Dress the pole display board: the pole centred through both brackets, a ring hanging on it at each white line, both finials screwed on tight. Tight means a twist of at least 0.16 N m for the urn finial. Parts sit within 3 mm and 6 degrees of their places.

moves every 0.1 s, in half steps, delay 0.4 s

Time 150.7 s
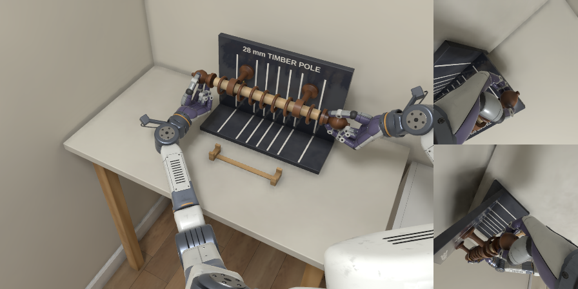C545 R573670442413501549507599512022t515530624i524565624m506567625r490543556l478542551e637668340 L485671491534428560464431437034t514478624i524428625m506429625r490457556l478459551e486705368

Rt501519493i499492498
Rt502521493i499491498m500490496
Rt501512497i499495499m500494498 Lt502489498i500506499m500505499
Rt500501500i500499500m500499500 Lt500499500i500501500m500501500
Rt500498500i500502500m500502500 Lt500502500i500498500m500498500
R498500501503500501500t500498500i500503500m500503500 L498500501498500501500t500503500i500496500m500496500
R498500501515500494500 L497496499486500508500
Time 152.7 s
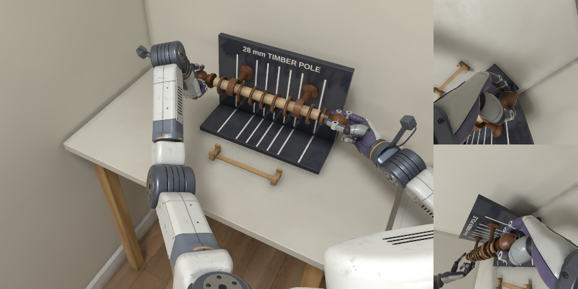C545 R572670442413500549548521585027t516526624i524568625m506569624r490543556l478542551e645684329 L484670491546540580519408535043t515482624i524425625m507424626r490459563l479461557e475663388

R498500501500500500500 Ll500500501
hold
R500500500
hold
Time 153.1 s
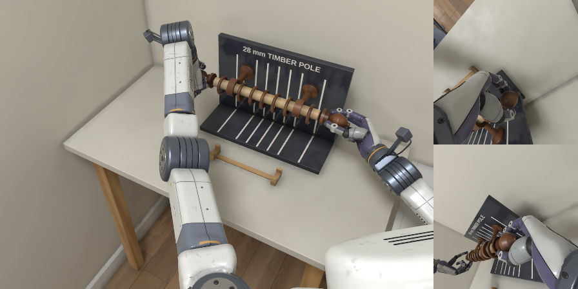C545 R572670442413500549549507587027t515526624i523568625m506569624r490543556l478542551e642688328 L484669490542553574526415546043t515482624i524425625m507424626r490459565l479461559e480651391

Rt499498501i500501501m500497501r500497510l501497509 Lt500495500i500505500m500506500
R500500500498500501500
R500500500495500503500t499500500m500501500 L503502501505500497500t500495500i500505500
R500500500481500511500t501514496i499493498m500496498r500500501l500500501 L502506499519500489500t501493498m500504498
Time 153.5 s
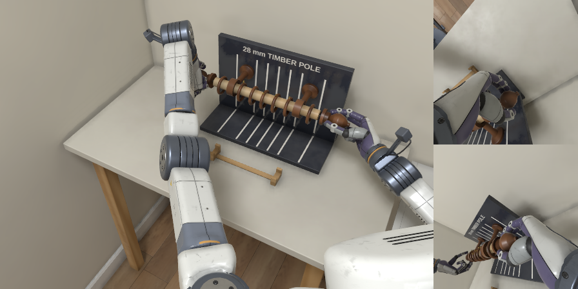C545 R572671442413500549549507587027t515526624i524568625m506569624r490543556l478542551e642688328 L484669491542553574526415546043t515482624i524425625m507424626r490459566l479461560e480651391

R500498500465500519500t502523494i499488497m500491497r500500497l501500497 L499510498535500481500t502479495i499509498m499510496r500500498l500500498
R500498500456500524500t502516496i499491498m500493498 L496510497544500473500t503467490i498516496m499516494r500500497l501500497
R498500501448498529500t503519494i498490497m500491497r500500497 L499512498553500468500t503470491i498514496m499514495
R499500503434498537500t504520494i498489497m500490497r500500497l501500497e511440524 L502514499566502463500i498515496m500515495r500500497l501499497
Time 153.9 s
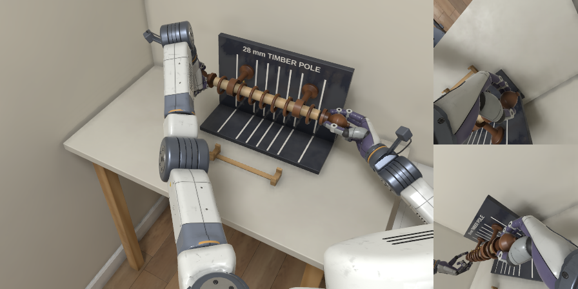C545 R572671442413500549549510587028t515525624i524568626m506568625r490540565l479539559e643688328 L485669491543551575525414544037t515480625i524428626m507427626r490459566l479461560e480652391

R501500502420498542500i498490497m500491497 L504518500579502456500t503475493i498513497m500513496r500500497
R501500502415498545500t504522493i499490497r500500497 L505518502585502451500t502478494i498512497m500512497l500500498
R499500503418498546500r500501497l500500498 L506518503585500451500t502480495i498510498m499510497r499500497l500500498
R499500503422498545500t504521493 L505518504579498456500t502483496i498509498m499509498l500500498
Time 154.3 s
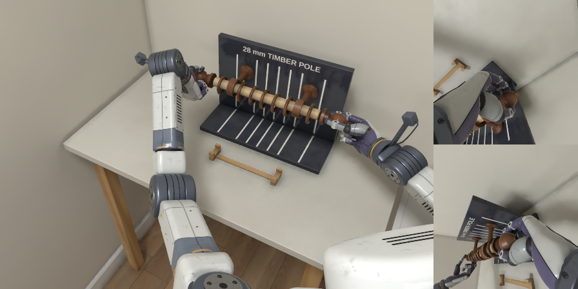C545 R572670442413499550544545578021t514529624i524566625m506566624r490540562l479539556e645682331 L484670491549516586507401515034t515477624i524429625m506428625r490459563l479461557e472674384

R499500503428498543500t504519494i498492498m499492497l500501498e464468529 L506518506572498457500t502485497i498508499m499508498r500499497l500499498
R498500501451498527500t504518494m499493497r499501498 L506514506550498470500t502486497i499507499l500499498
R498500501477498513500t503518495i498493498l500501499 L505508504t502486497m500507498r500499498
Rt503517495m500494498r500501499l500501499 Lt502487497r500499499l500499499
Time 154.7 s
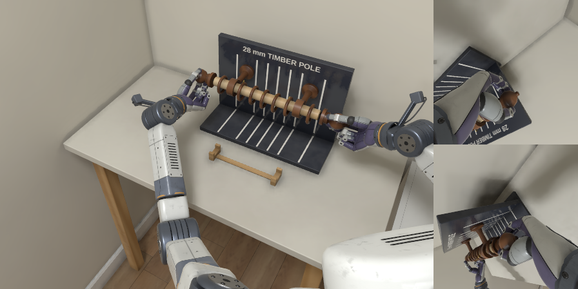C545 R573670442413500550519592533021t514529624i524565625m507565624r490541558l479539553e642670337 L485670490543448574473415455034t515478624i524429625m506428625r490460559l479460553e478702368

Rr500502499 Li499506498r499499499l500499499
hold
Ri499492498l500501500 Lt502484497i499507498r500499499
Lt503480495i498510498m500509497
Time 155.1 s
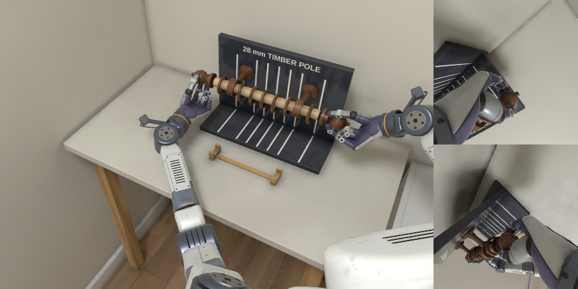C545 R573670442413501549507599512021t515529624i523565625m506565624r490542556l479540551e639667340 L484671491534428560464431438035t515479624i524429626m506428625r490458557l478459552e486705368

L503500501t503477494i498511498m499511497
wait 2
Rt501511497i500495499m500496499 Lt502486497i499507498m500506498
Rt500502500i500499500m500499500 Lt500498500i500501500m500501500
Rt500498500i500502500m500502500 Lt500502500i500498500m500498500
R499500503506500499500t500497500i500503500m500504500 L502500499495500503500t500503500i500497500m500497500
R499500503529500486500 L501496497474502515500
R501500502552500474500 L497490495449502528500i500498500
R499500498568500462500m500499500 L494484494432500538500i500499500
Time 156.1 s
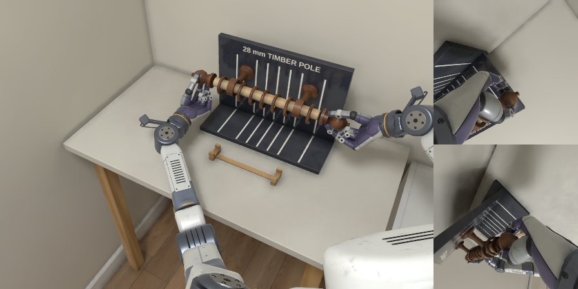C545 R572670442413501549507599512023t515528624i524566625m506565624r490543556l478541551e639667340 L485671491534428561464431438036t515479624i524428625m506428625r490457556l478458551e486705368

R502500499579502456500m500499500 L497482495421500544500
R500500500582500454500e527532471 L497482499418500546500m500499500r500502504l500502504
R500502500585500455500 L497482502414500548500r500501504l500501503
R499500498576500460500 L497484502423498543500r500501503
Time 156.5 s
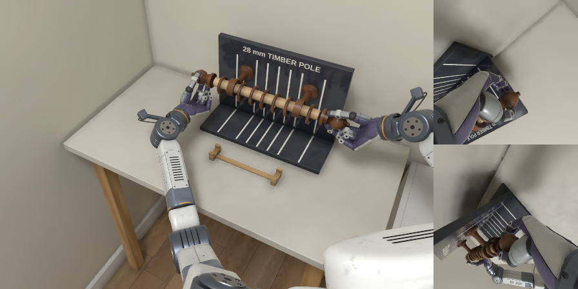C545 R572670443413500549519592534029t515525624i524568625m506569624r490543556l478541551e643671337 L485671491543448574473414456042t515482624i524425625m506425625r490457556l478458551e475701369

R499502498562500468500t500499500r500499501l500500501 L498484501437500535500r500502503l501502503
R500498500552500474500 L501488502448500529500r500502504l501502503
R500500500545502475500m500501500r500499502l500500501 L503490505453500526500r500502503l501501503
R501502502535502481500l500499501 L504492503465500519500r500500502
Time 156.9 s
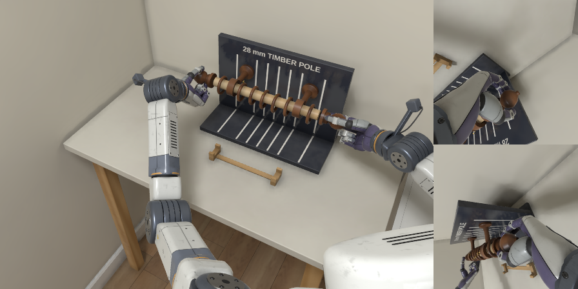C545 R572670443413500549542550576028t515525624i524568625m506568624r490543556l478541551e646679331 L485670491550509586504400508042t515482624i524425625m506424625r490459559l478460554e470677382

L503494498483500510500r500500502l500500502
Ri500501500r500500502l501499502
Rm500501501l501498503 L498502501l500500502
Ri500501500r500497504l501498503 Lr500499501
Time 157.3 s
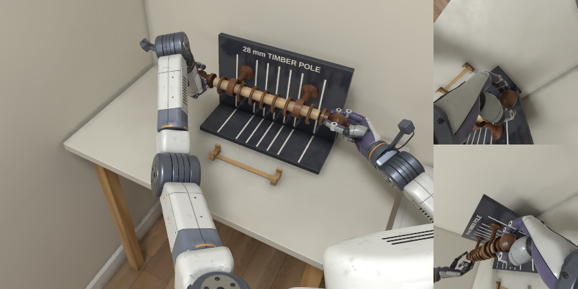C545 R572670442413501549549512587029t515524624i524568625m506568624r490542557l478541552e643687329 L485669491544548576523412542042t515482624i524425625m506424625r490461563l479461557e479653390

Rm500501501r500497504l501498503
R502500499i500501500l501500502
Rt500499500r500500502l501500502
Rr500500502
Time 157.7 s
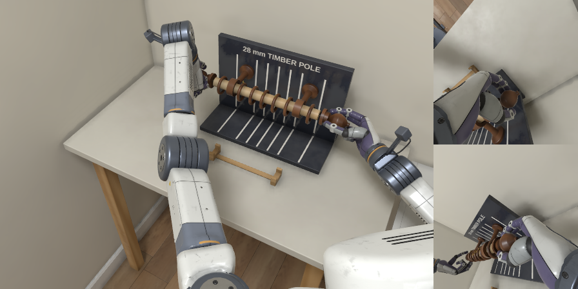C545 R572670443413500549549507587030t515524624i524569625m506569624r490542559l478540554e642688328 L485669491542553574525415546042t515482624i524424625m506424625r490461565l479461559e479651391

Rl500500501 L499498498
Rr500500502l500500501
Rr500501501
Rr500501501l500501501
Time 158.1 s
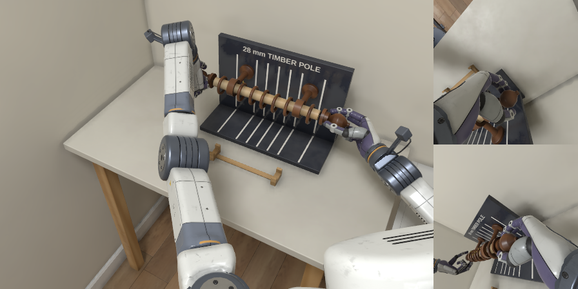C545 R572670442413500549549507587031t515524624i524570625m506570625r490539564l479538558e642688328 L485669491542552574525415546042t515482624i524425625m506424625r490460566l479461559e480651391

Li499500500
Rt500504500i500496500m500495500 Lt500495500i499505500m500505500
L500502500
R500500500495500503500t500504500i500496500e506488503 L501502502505500497500t500495500i500499500m500505500
R500500500479500512500t501500500i500501500m500499499e516472507 L500506500521500488500t501492498i500503499m500503498
R500500500463500520500t502515496i499494499m500492497r500500498l500500499 L499510498537500480500t502478494i499511497m500510496r500500498l500499498
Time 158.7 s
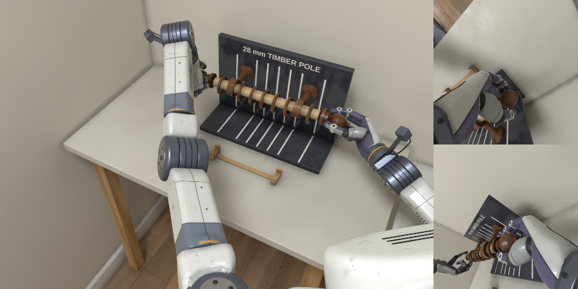C545 R572670442413500549549507587030t515524624i524570625m506569625r490540566l479539559e642688328 L485669491542552574525415546041t515481624i524425625m506425625r490460566l479461559e479651391

R498500501455500525500t503529490i498488496m500486494r500500497l501500497 L498512497545500475500t503471490i498517496m500515494r500500497l501500497
R498498501446500530500t504533487i498484495m500485494 L501512497554502470500t504465487i498518495m499517494l501499497
R501498502434498537500t504530488i498487495r500500497l501501497e513436523 L502514499568502462500t504466488i498518496r500500497l501499497
R501498502421498544500t504528489i498488496m499484493r500500497 L504518500579502454500i498519496r500500497
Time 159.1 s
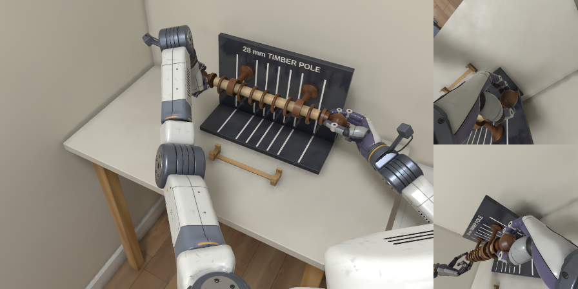C545 R573671442413500549549517586026t515525624i524567625m506566625r490540566l479539559e644686329 L485670491544544578521410538036t515478624i524426625m506427625r490460565l479461559e477656390

R501500502416498547500t504527490i498489497m499485494l500500498 L505520502585500451500t503469489i498517496m500515495l500500498e518634421
R501500502418498546500t504524492i498491498m499486495r500500497l500500498 L506518503583500452500t503472491i498514497m500513496r500500497l500500498
R499500503425496542500t504522493i499492498m500488496l500500498 L507516505577500457500t503477493i498512497m500511497l500500498
R499500503431496541500t503518495i499494499m500490497r500501497l500501498 L507518508569498459500t502481495i498510498m500509498r499499497l500500498
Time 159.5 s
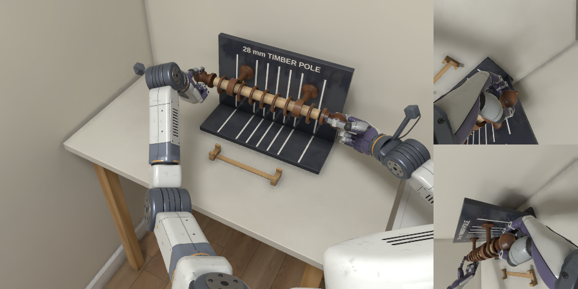C545 R572670442414500550538566565021t514529623i524564624m506566625r490540562l479540555e646673334 L485670490550491586495400492033t515476624i524428625m505428624r491460561l479460555e469688376

R499500503454498528500t503515496i499495499m500491497l500501498 L506512506546498472500t502484496i499508498m500507498l500499498
Rt503513496i499496499m499492497 L504508503522498486500t502485497i499508499
Rt503512497i499497499r499501499l500501499 Li499507499r500499499l500499499
Rt502513497l500501499 Lt503482496i499508499r500498499
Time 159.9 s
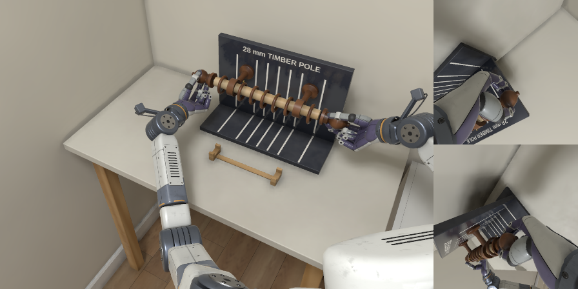C545 R573670442413501550516595526021t514529624i524564624m506566625r491540559l479540553e643668338 L485670490541441570470419449034t514477624i524428625m506428625r491460558l479460553e476702368

Rt502512497r499501499 Li499509498
R498500501t502513496i500496499r500501499
Rt501514496r500502499
Rt501515496i500495499m500492497 Lt502481495
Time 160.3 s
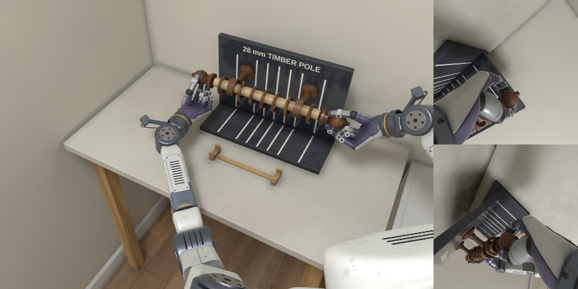C545 R573670442413501549508599512022t515528624i523565624m506565625r490542557l478542551e639666340 L485671490534428560464431438035t515478624i524428625m506428625r490458556l478458551e484705368

Rt502519494i499493498m500490496 L504500503
Rt502522493i499492498m500488495 Li498509498m500508498
Rt502523492 Lt502479495i498510498
Lt503478494m500509498
Rt502522493
Rt501513496i499495499m500492497 Lt502487497i499506499m500505499
Rt500502500i500499500m500499500 Lt500498500i500501500m500501500
Rt500498500i500502500m500502500 Lt500502500i500498500m500498500
Rt500497500i500503500m500503500 L501502502498500501500t500503500i500497500m500496500
